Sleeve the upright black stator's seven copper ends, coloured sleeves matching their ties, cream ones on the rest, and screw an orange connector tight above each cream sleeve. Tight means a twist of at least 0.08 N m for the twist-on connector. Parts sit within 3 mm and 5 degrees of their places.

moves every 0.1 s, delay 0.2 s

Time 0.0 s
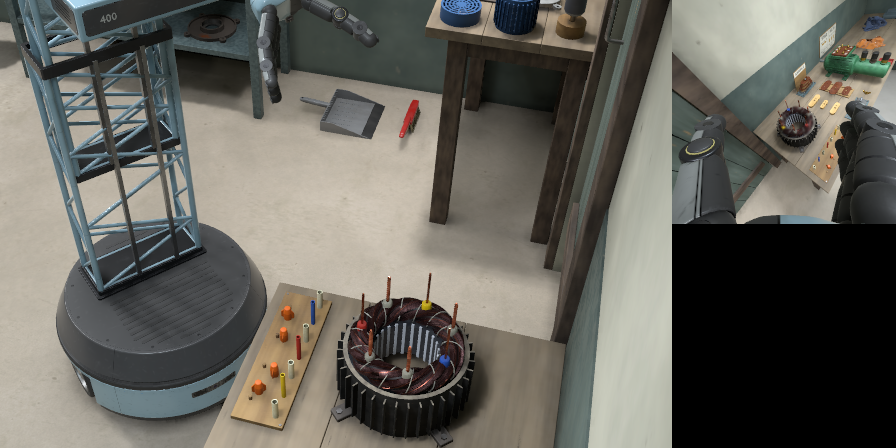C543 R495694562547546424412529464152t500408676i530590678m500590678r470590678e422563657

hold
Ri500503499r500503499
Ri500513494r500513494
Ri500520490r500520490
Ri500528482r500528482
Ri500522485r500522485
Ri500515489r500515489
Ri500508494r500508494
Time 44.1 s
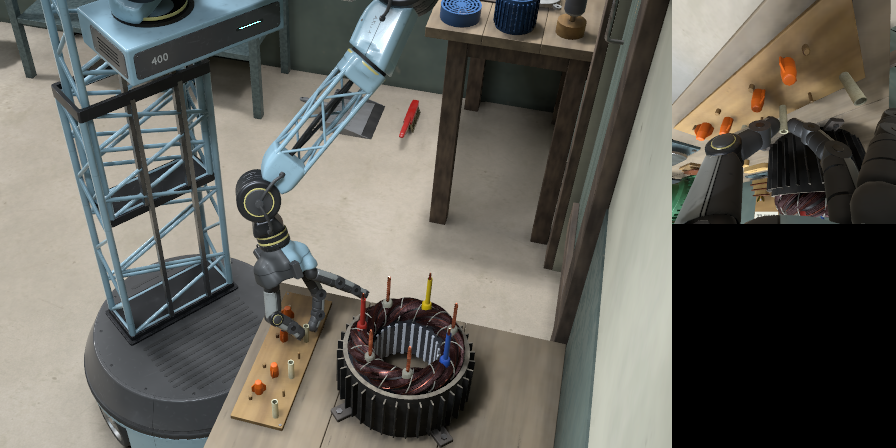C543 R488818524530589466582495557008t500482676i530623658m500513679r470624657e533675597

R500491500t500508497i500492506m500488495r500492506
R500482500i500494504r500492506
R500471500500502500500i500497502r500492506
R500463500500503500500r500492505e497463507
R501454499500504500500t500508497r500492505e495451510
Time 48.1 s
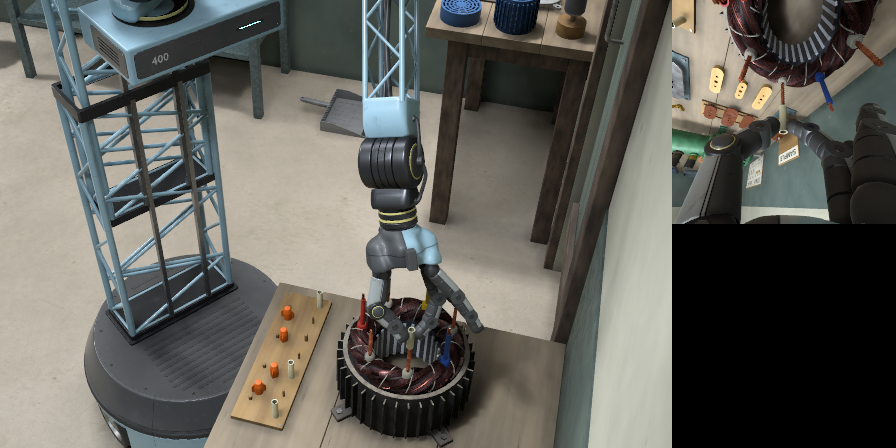C543 R533768478514589457597495522006t500483676i530605672m500513678r470600675e514622588

hold
hold
hold
R500506500
R500512500
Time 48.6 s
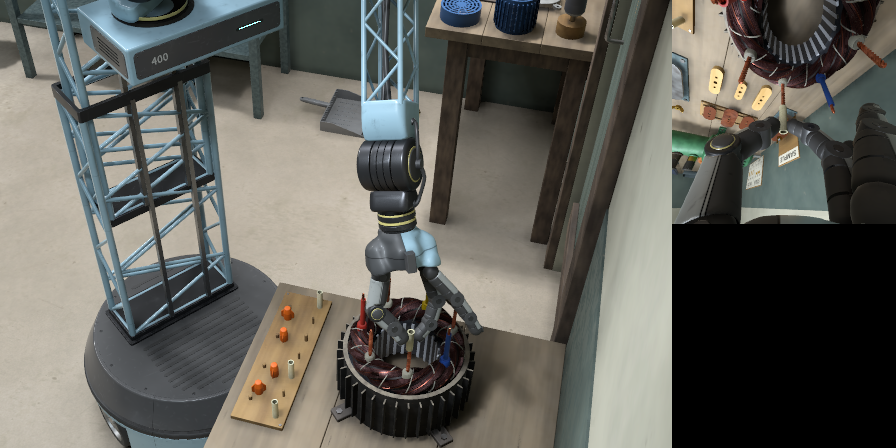C543 R533768478514589457597495522006t500483676i530605672m500513678r470600675e513622587

R500519499
R500523500
R499523500
R500519500
R500514500
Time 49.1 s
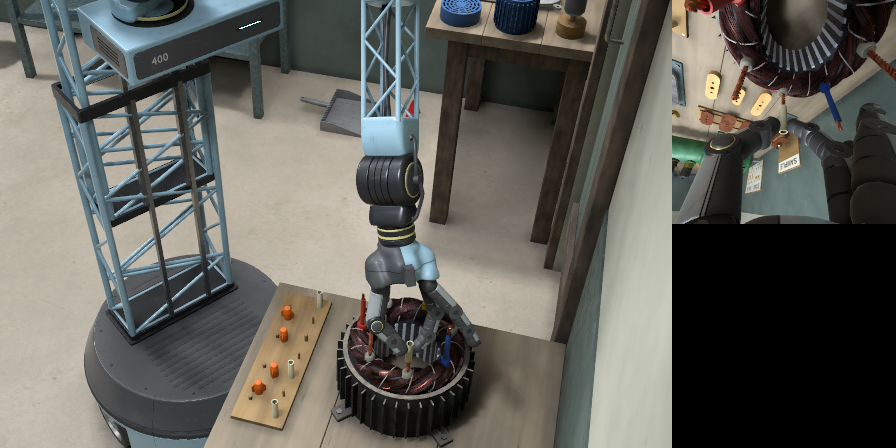C543 R533778478514589457597496522006t500483676i530605672m500513678r470600675e514627582

R500509500t500506498i500502499m500492497
R500505499t500502499i500501500m500497499
Rt500499500m500501500
R500501500
Rt500499500
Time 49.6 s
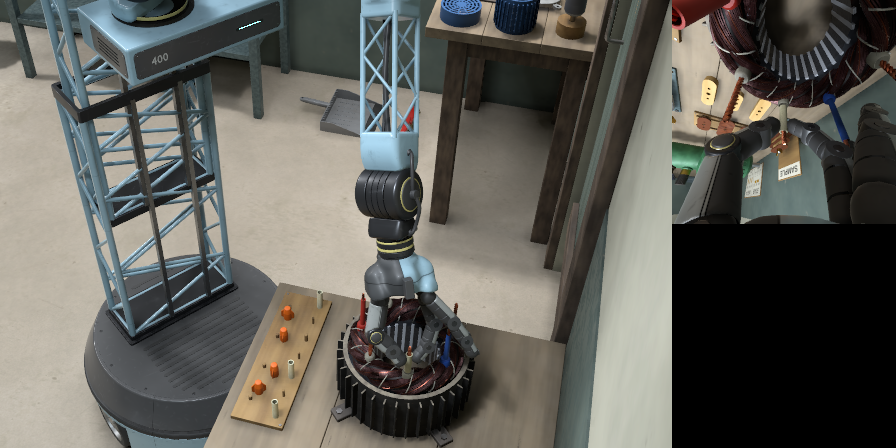C543 R533782478514589457597496522008t500483676i530606672m500514678r470600675e514630580

Rt500499500m500501500
Rt500497500m500503500
Rt500493500i500507495m500507500r500508495
Rt500494500r500514491
Rt500497500i500513490m500504500r500519487
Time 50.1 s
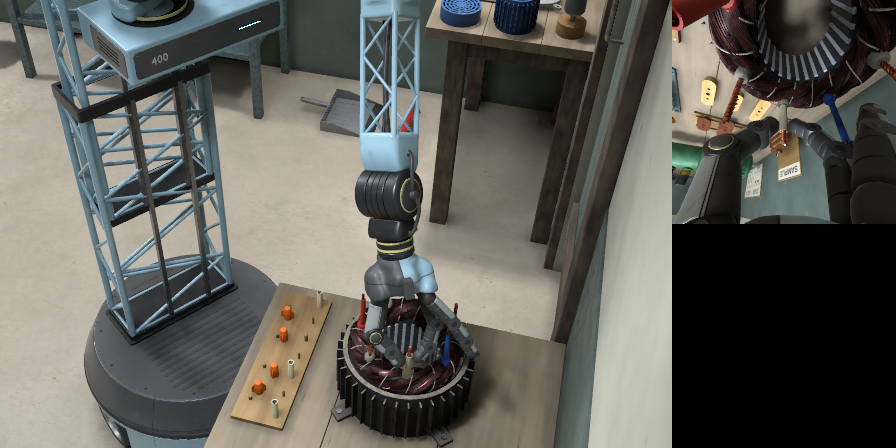C543 R533783478514589457597495522017t500478676i530606671m500519678r470603673e514630580

Ri500511492
Rr500512491
Ri500513489r500508494
Ri500509492
Ri500505496r500502498
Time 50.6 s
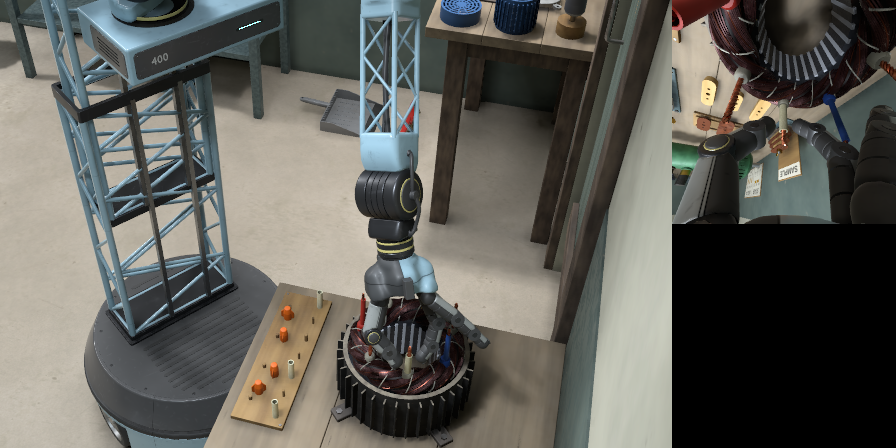C543 R533783478514589457597495522022t500476676i530617663m500521679r470623659e514630580

Ri500505496
R500493500
R499484500i500503497r500503497
R499473501500499500500i500503497
R497466501500497500500
R487467506500495500500i500504496r500504496
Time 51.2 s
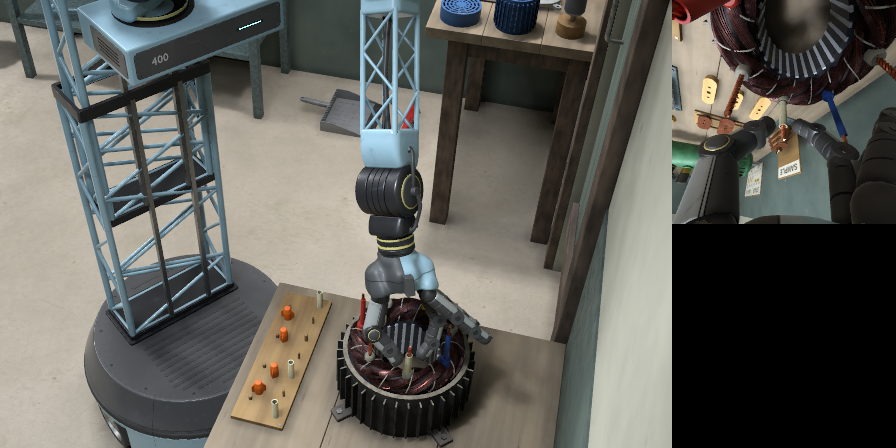C543 R533778478514589457597495522022t500476676i530622659m500521679r470622659e513626582

R474473511500493500500e484470506
R464479516501491500500e492478513
R458486520501490500500e498486516
R454491523500490500500e498489513
R449496522500490500500e498493507
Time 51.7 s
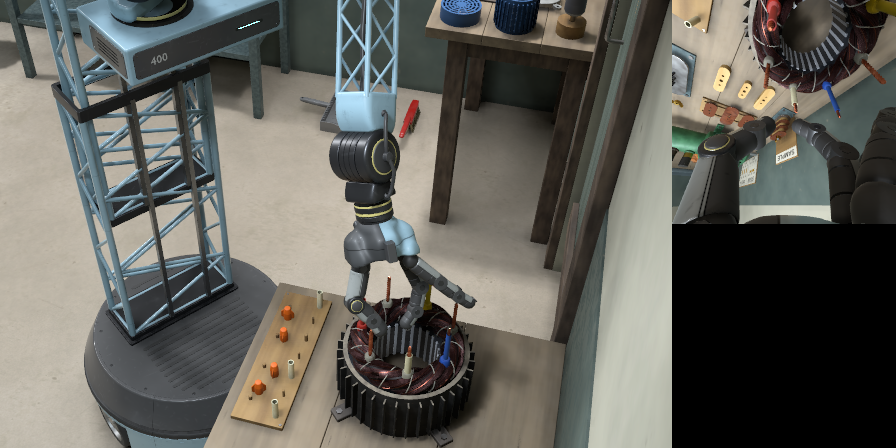C543 R522763483520589459594495534022t500476676i530622660m500521679r470622659e507613587

R449500522500489500500e499497502
R450506523501489501500e500503496
R452513522501490501500e503511489
R455522520501490500500e507522482
R460532517501489500500
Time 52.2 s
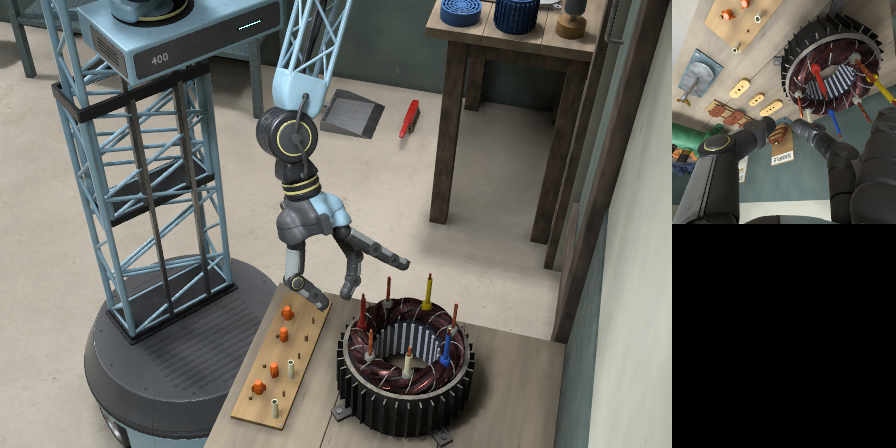C543 R497763496527589464585495552022t500476676i530622660m500521679r470622659e507613588

R469542513500489501500
R477548509500490501500
R486552506501490500500e511555470
R492551502501490500500e509555473
R496546500500491500500e507550479
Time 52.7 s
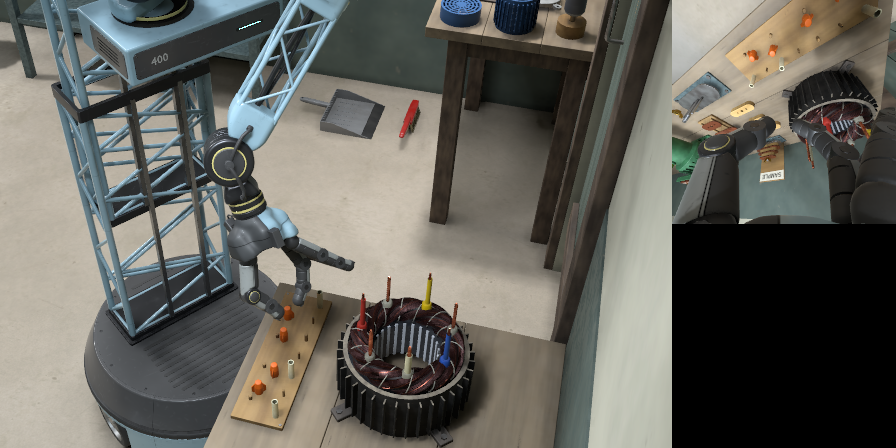C543 R479786503534590471573495568022t500476676i530622660m500521679r470622659e513636573

R499539499500493500500e504542484
R501533500500495500500
R501527499500497500500
R501520499
R501514499
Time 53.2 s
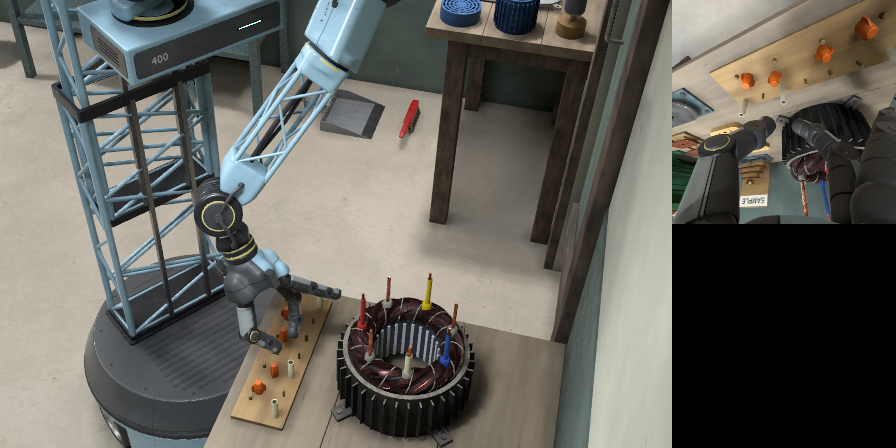C543 R479806503537590475564495576022t500476676i530622660m500521679r470622659e515657565

R502507500
R501503500
hold
hold
hold
